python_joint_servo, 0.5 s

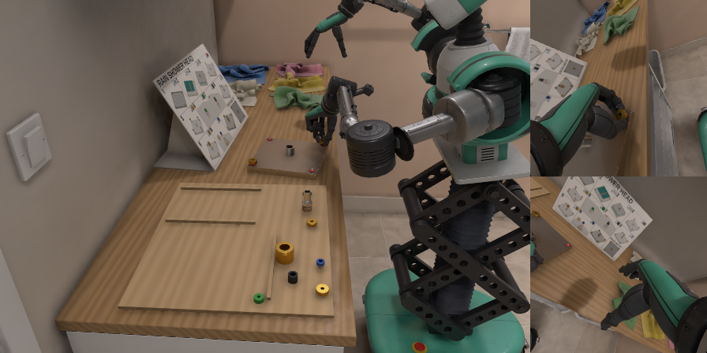R joints 75 99 -35 131 -88 80 -143, 399 -328 239, 0 0 -100, 100 0 0, 96, tips 15 -12 123, 21 106 124, 4 106 125, -13 107 122, -28 104 102. L joints 86 28 -85 116 61 -62 31, 404 -90 38, 0 1 -100, -50 87 1, 16, tips 15 -32 123, 23 -64 125, 5 -62 124, -10 -40 59, -21 -40 54. Torso joints 211. Base. Camera 446 1185 625, 10 -87 -49, -100 -10 -3
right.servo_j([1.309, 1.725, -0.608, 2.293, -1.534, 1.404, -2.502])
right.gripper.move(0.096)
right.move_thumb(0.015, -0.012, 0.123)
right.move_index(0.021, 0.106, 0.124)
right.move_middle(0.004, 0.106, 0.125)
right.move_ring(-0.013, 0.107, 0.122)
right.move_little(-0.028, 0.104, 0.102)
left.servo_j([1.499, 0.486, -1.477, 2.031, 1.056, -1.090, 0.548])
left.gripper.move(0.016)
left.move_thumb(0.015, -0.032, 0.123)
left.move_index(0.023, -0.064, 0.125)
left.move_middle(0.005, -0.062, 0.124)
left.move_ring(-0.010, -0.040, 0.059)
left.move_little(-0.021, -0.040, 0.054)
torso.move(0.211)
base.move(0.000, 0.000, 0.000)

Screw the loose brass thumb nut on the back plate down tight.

right.servo_j([1.309, 1.722, -0.605, 2.294, -1.536, 1.408, -2.499])
left.servo_j([1.472, 0.419, -1.399, 1.732, 1.706, -1.123, -0.623])
left.gripper.move(0.017)
left.move_thumb(0.016, -0.031, 0.123)
left.move_index(0.023, -0.065, 0.124)
left.move_middle(0.005, -0.063, 0.124)
left.move_little(-0.021, -0.040, 0.053)
